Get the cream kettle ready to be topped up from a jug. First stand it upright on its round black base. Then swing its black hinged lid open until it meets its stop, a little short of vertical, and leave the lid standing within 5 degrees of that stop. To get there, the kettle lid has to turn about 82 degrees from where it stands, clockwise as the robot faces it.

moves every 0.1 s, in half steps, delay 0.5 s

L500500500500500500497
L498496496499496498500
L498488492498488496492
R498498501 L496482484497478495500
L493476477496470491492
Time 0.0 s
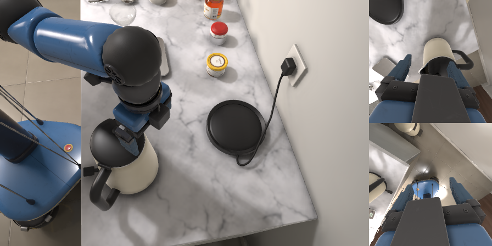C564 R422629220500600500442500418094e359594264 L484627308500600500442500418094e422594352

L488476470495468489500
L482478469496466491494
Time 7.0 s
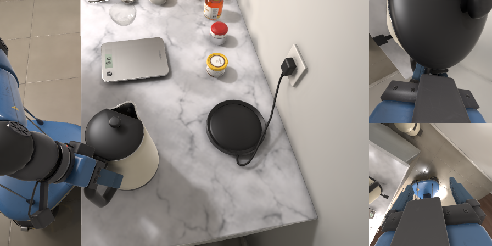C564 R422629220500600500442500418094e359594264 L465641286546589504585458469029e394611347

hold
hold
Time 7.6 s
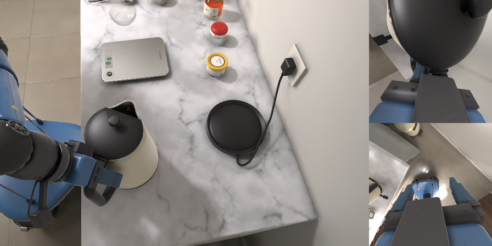C564 R422629220500600500442500418094e359594264 L465640286546589505585458468029e394611347

L552490537506520499500
L570490548505524497500
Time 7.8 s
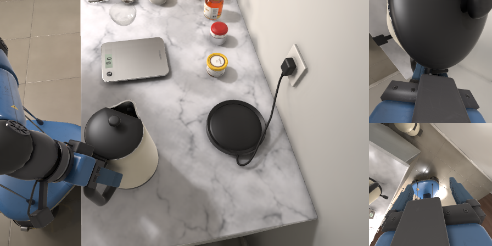C564 R422629220500600500442500418094e359594264 L465640286546589505585458468029e394611347

L578490553506528499500
L580490554506528499500
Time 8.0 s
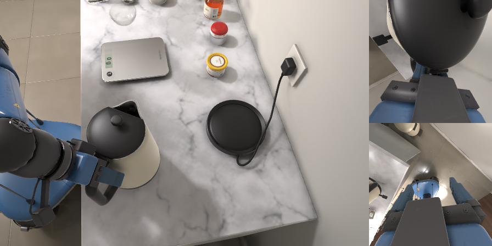C564 R422629220500600500442500418094e359594264 L467640287546589503584457466029e395612348

L579490552506528499500
L577490551507528496500
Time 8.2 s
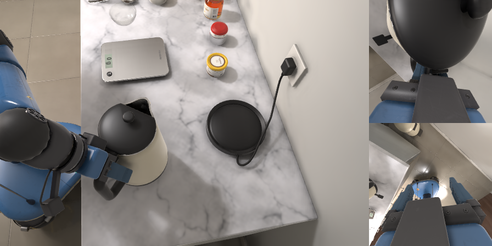C564 R422629220500600500442500418094e359594264 L473640291546589498581458459029e397613351

L578488553507526496500
L578488553507526496500
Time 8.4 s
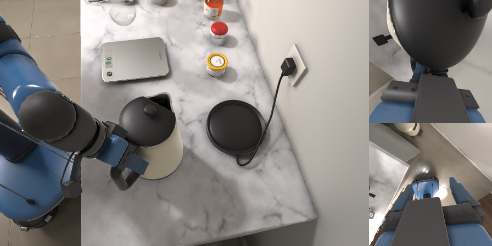C564 R422629220500600500442500418094e359594264 L482641297545589492576458450029e401613355

L578486553507526496500
L576488554507526496500
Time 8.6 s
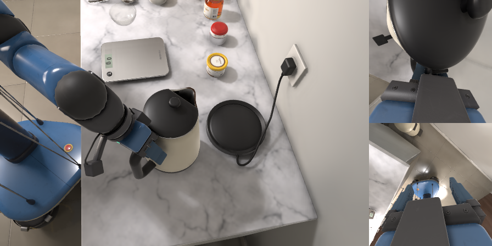C564 R422629220500600500442500418094e359594264 L492641302543589487570458442029e406611358

L572486551506524495500
L562486543506520495500
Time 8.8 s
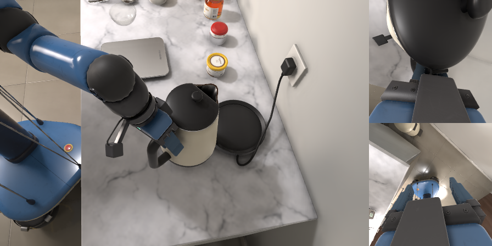C564 R422629220500600500442500418094e359594264 L501642308541589482563458434029e412609361

L548484534506516495500
L531484522506510495500
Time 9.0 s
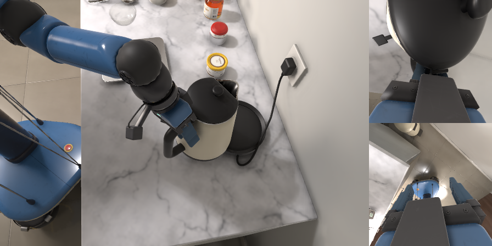C564 R422629220500600500442500418094e359594264 L510642313539589478555458428029e418605364

L518482513505504493500
L504484504504502494500
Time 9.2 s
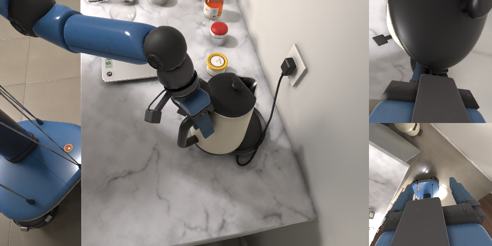C564 R422629220500600500442500418094e359594264 L519642319536589474547458422029e424600367

L498484501
hold
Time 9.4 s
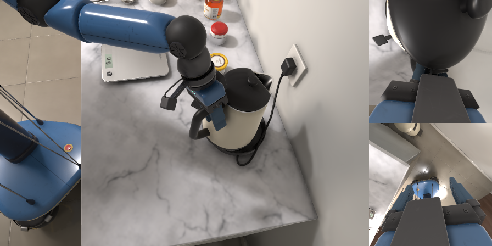C564 R422629220500600500442499418094e359594264 L525643323534590471542459419029e430595368

hold
L498486501503500492500
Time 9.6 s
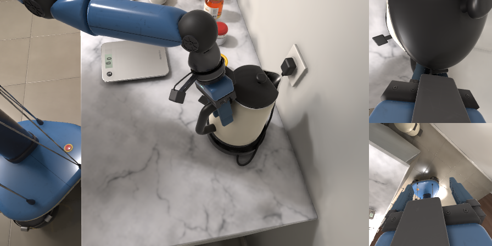C564 R422629220500600500442499418094e359594264 L528643325533590472540459418029e432592369

hold
L496492502501500493500
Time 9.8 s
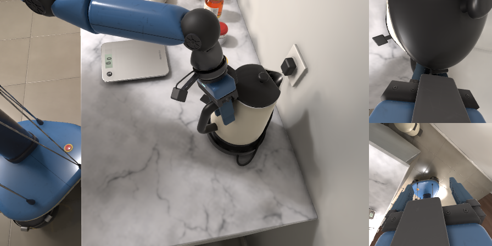C564 R422629220500600500442499418094e359594264 L528642325533590471540459418029e432592369

L497500499500500491500
L498506501
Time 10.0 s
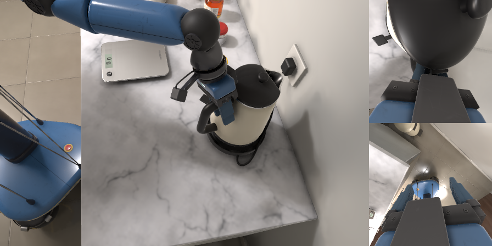C564 R422629220500600500442500418094e359594264 L528642325533590471540459418029e432592369

L498506501
L497502504
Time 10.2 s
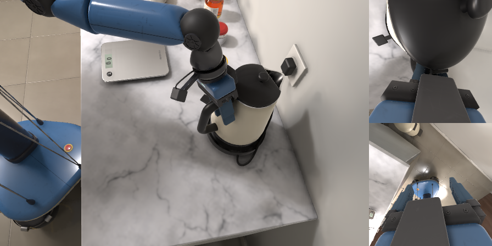C564 R422629220500600500442499418094e359594264 L528642325534589471540458418029e432592369

L497500504506500495500
L497506504502500499527
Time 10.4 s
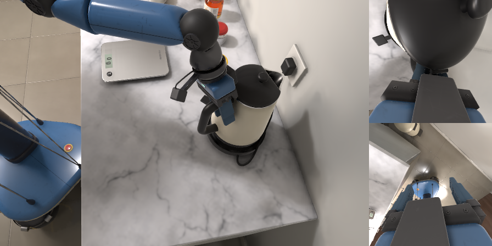C564 R422629220500600500442499418094e359594264 L528643324535589470539457419029e431593369

L498500501
L495502503
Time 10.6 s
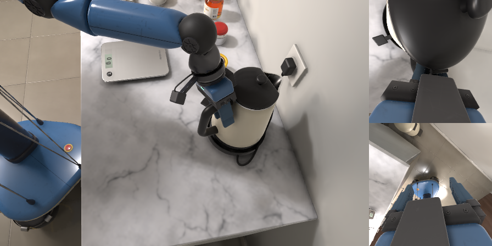C564 R422629220500600500442499418094e359594264 L528646324535589470539457419029e431593369

L496502502502500499500
hold
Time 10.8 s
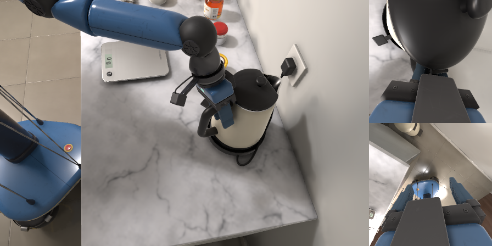C564 R422629220500600500442499418094e359594264 L528647325535589470539457418029e432593369

hold
L498504501
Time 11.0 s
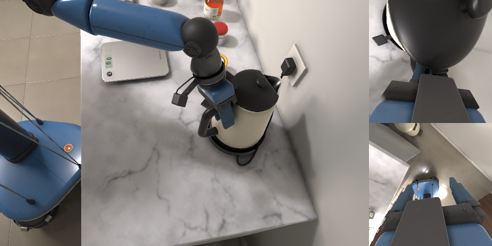C564 R422629220500600500442500418094e359594264 L528647324535589470539457419029e433591369

hold
hold
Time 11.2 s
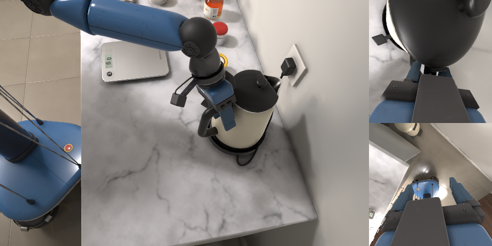C564 R421629220500600500442500418094e359594264 L528647324535589470539457418056e432591369

hold
L498498501
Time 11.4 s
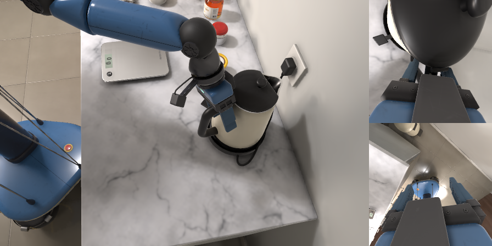C564 R422629220500600500442500418094e359594264 L528647325535589471539458418056e432592369

L498496501
L492478506
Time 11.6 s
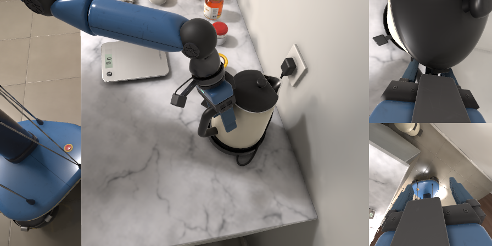C564 R422629220500600500442500418094e359594264 L528648325535589471539458418056e432592369

L482458513502500499500
L476438523508502494500
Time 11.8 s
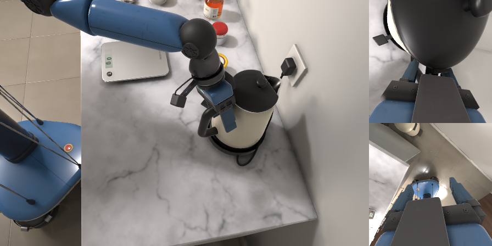C564 R422629220500600500442500418094e359594264 L528648325535589471539458418056e432592369

L475424526516504488500
L484426526525504483500
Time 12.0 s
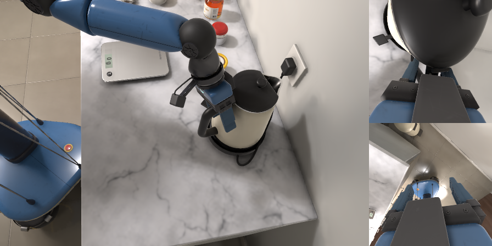C564 R422629220500600500442500418094e359594264 L528647325535589471539458418056e432592369

L498438523529506481500
L514454520530506479500
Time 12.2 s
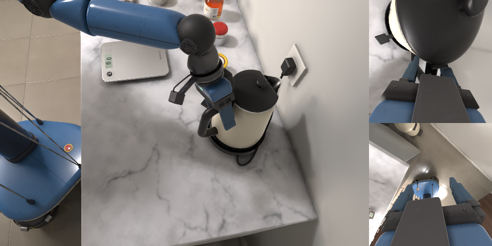C564 R422629220500600500442500418094e359594264 L526643326535589471539458418056e430595370

L529464519530506479497
L542472517530506479500
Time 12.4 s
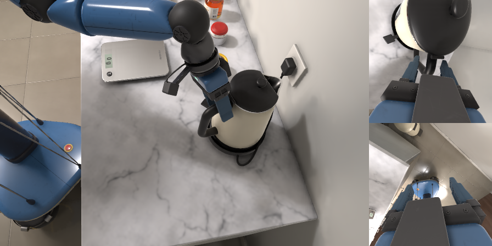C564 R422629220500600500442500418094e359594264 L523635329539589476536461415056e427599370

L551478517530506479500
L553482516530506479500
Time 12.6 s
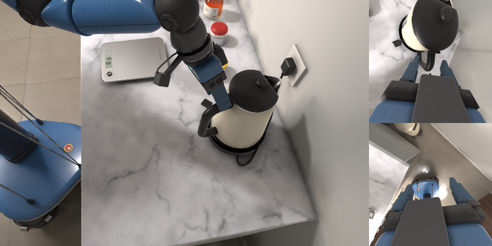C564 R421629220500600500442500418094e359594264 L523628332545588484531468411056e425600369

L552480515528506480495
L544484512522506482500
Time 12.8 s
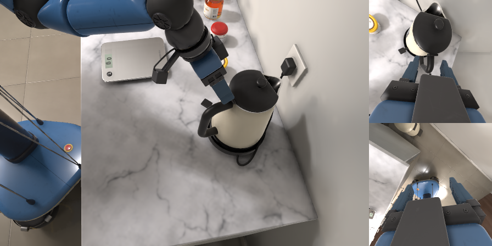C564 R422629220500600500442500418094e359594264 L526624334552585493527476407056e425600367

L531488509516504488500
L516492505510502493500
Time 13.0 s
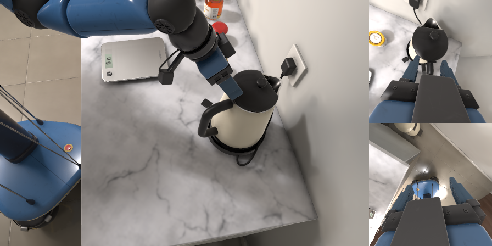C564 R422629220500600500442500418094e359594264 L532621336559581501523485404055e427597366

L504496500503500496500
hold
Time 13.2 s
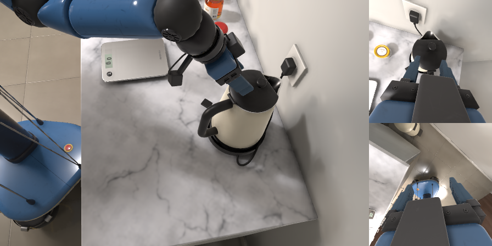C564 R422629220500600500442500418094e359594264 L537619337565576508520494402050e429594364

L498500501
hold
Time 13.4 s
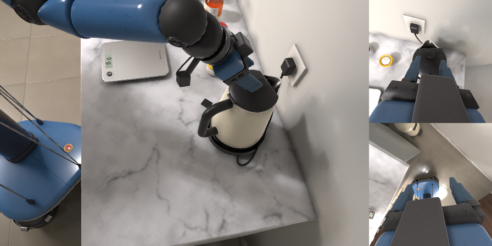C564 R422629220500600500442500418094e359594264 L541618339569572512518499402050e430592364

hold
L500500500
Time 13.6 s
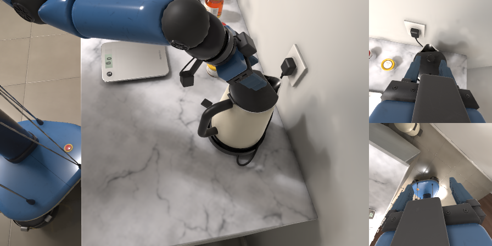C564 R422629220500600500442500418094e359594264 L542618339570571513518500402050e430592363

L500502500
hold
L500500500
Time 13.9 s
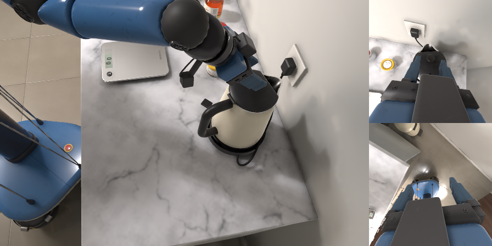C564 R422629220500600500442500418094e359594264 L542618339570571513518500402050e430592363

hold
hold
L508510503
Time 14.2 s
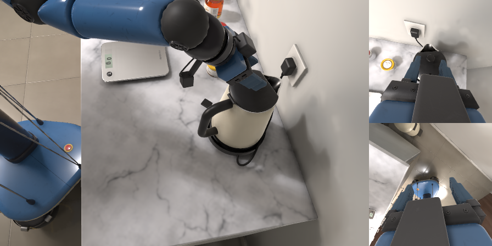C564 R422629220500600500442500418094e359594264 L542618339570571513518500402050e430592363

L517522503500502500500
L520524504
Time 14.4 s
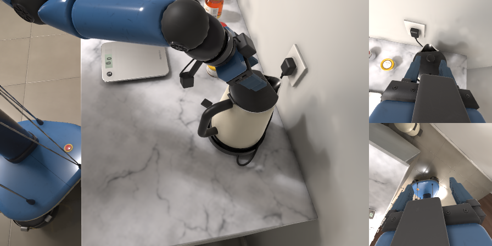C564 R422629220500600500442500418094e359594264 L542618338570571513518500402050e430592363

L520520504
L515518504
L511514504500500500470
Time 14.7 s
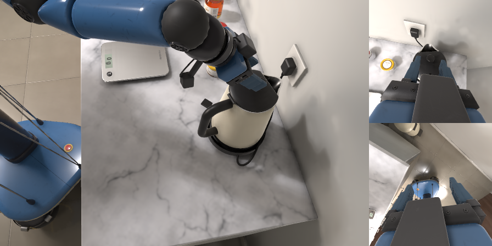C564 R422629220500600500442500418094e359594264 L542618338570571513518500402050e430592363

L508510503
L505506502
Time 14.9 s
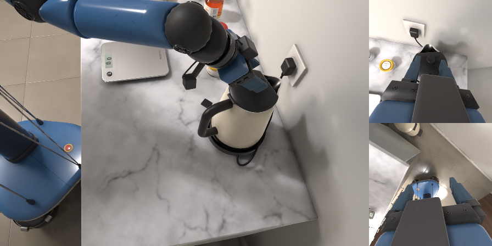C564 R422629220500600500442500418094e359594264 L544621339570571512517500401050e431590364

L503502501
hold
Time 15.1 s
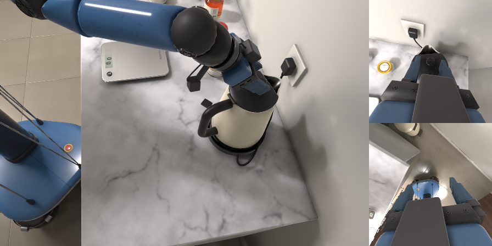C564 R422629220500600500442500418094e359594264 L547624339570571512517500401050e433588364

hold
hold
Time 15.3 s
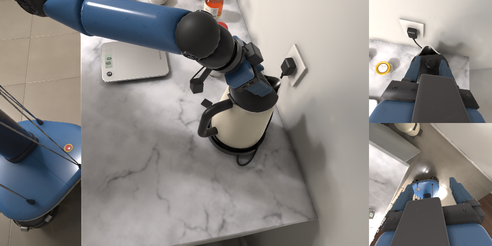C564 R422629220500600500442500418094e359594264 L548625339570571512517500401050e434586364

hold
hold
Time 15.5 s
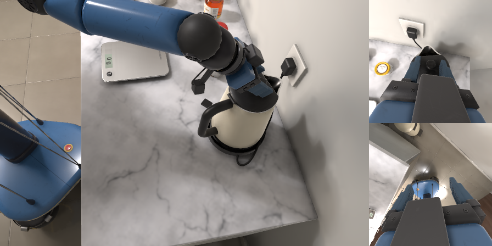C564 R422629220500600500442500418094e359594264 L548626340570571512517500401043e434586364

L497492499504500496500
L493482499507500492500
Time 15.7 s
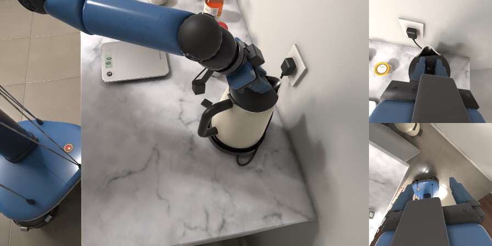C564 R422629220500600500442500418094e359594264 L549626339570571512517500401023e434586364

L487472497513500487500
L481466494518498482500
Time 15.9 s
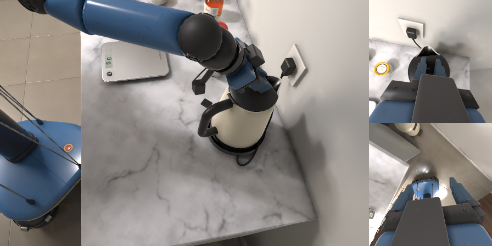C564 R422629220500600500442500418094e359594264 L549626339570571512517500401023e434586364

L478464491518496482500
L472466489518496482500
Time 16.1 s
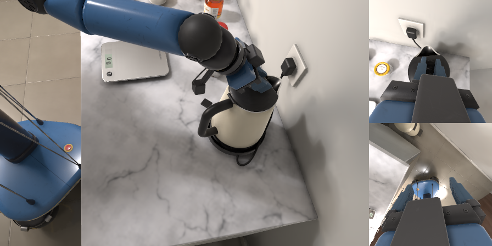C564 R422629220500600500442500418094e359594264 L548626339570570512517500401023e433587363

L470470488517496480500
L467474487517494480500
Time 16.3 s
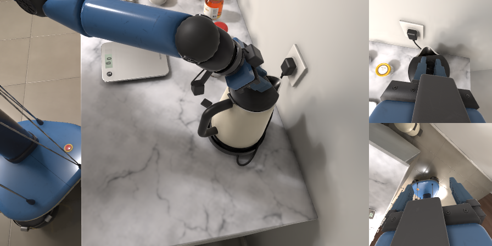C564 R422629220500600500442500418094e359594264 L548624339573567515517503402023e431589363

L466480486515492481500
L464484486515492481500
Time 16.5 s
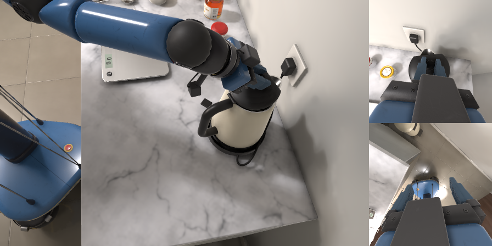C564 R422629220500600500442500418094e359594264 L546620338577560521519509402023e428593361

L463490485513492482500
L464494486513492482500
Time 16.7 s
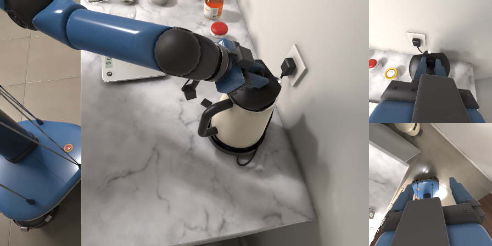C564 R422629220500600500442500418094e359594264 L543616337581553526521515403023e424596359

L470498488510494484500
L476502492507494488500
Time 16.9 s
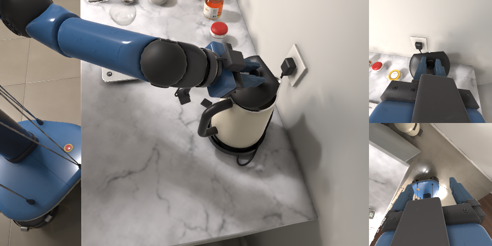C564 R422629220500600500442500418094e359594264 L539614335584545531525519405023e421599358

L484502495505496491500
L489502496503498496527
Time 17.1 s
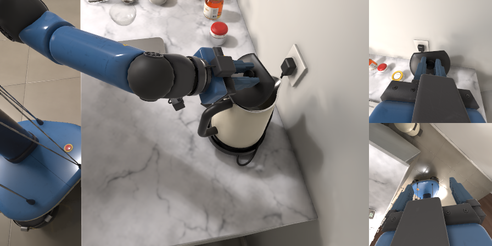C564 R422629220500600500442500418094e359594264 L536612334586536536529523407023e418601356

L495502498502498499500
L496502500
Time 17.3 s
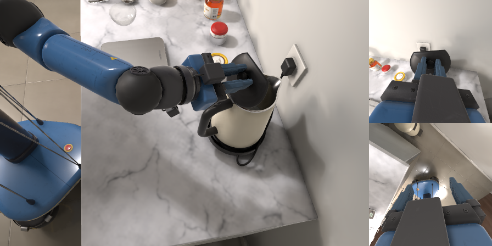C564 R422629220500600500442500418094e359594264 L532611332587528540534525409023e415603355

L496502500500500500500
hold
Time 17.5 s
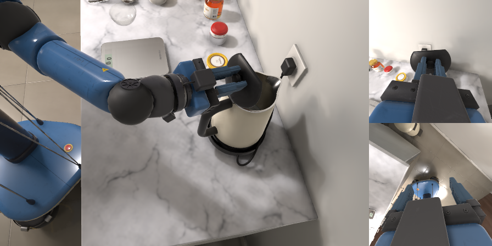C564 R422629220500600500442500418094e359594264 L529611331588523543537525411023e414603354

L500498500
hold
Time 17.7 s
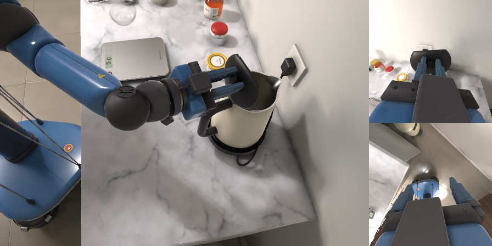C564 R422629220500600500442500418094e359594264 L529611331588521543538526411023e414603354

hold
hold
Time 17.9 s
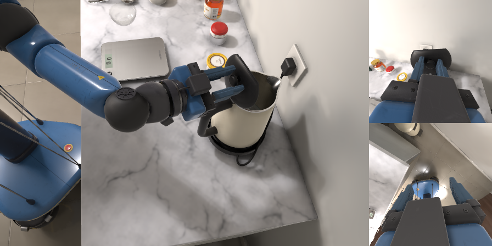C564 R422629220500600500442500418094e359594264 L528612331587521544538526411047e414604354

L483494493500500500540
L463486483500500500540
